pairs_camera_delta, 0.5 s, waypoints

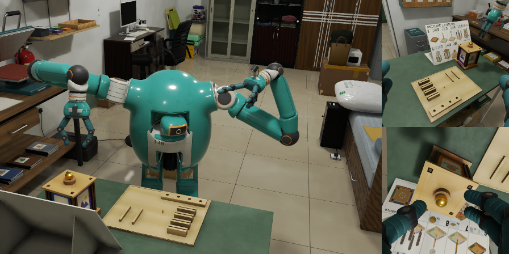R -406 52 1316, -8 98 17, 99 6 12, 45, tips 0 -32 145, 12 30 147, -12 31 147. L 167 -114 1417, -75 48 -45, -64 -35 68, 126, tips 0 75 145, 12 -74 147, -12 -74 147. Base. Camera 873, 4 -91 -40

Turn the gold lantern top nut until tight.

R: position x=+6 y=-15 z=+24 rotation rx=-4.4 ry=-0.5 rz=+0.7 grip=-1 thumb thumb_x=+0 thumb_y=+0 thumb_z=+1 index index_x=+0 index_y=+0 index_z=+0 middle middle_x=+0 middle_y=+0 middle_z=+0 | L: position x=+0 y=+0 z=+0 rotation rx=+0.0 ry=+0.0 rz=+0.0 | base forward=+0 left=+0 turn_left=+0.0
